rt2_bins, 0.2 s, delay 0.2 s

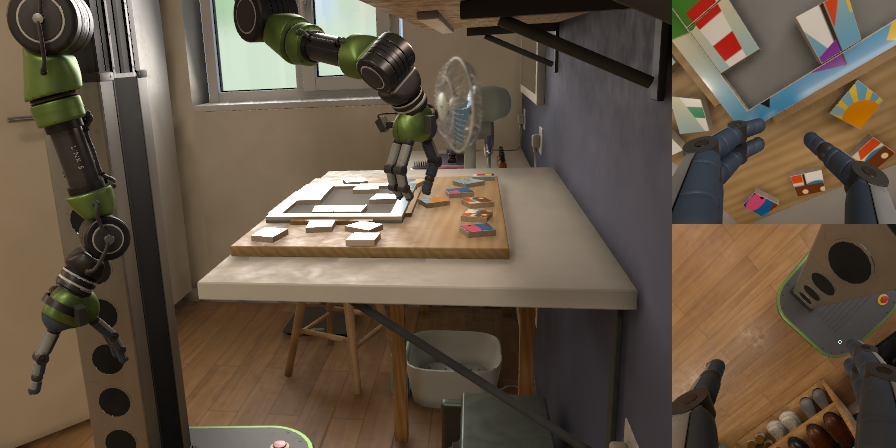R -104 -267 676, -8 11 -99, 67 74 3, 126, tips 0 -75 146, 12 74 147, -12 74 147. L 481 -90 929, -2 -1 -100, 70 71 -2, 41, tips 0 30 145, 12 -28 146, -12 -28 147. Base. Camera 422 -1253 1166, -7 97 -25, 100 6 -5

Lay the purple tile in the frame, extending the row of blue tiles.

0 128 128 128 128 128 128 0 128 128 128 128 128 128 128 128 128 132 127 127 129 128 122 170 128 128 128 128 128 128 128 128 128 128 128 128
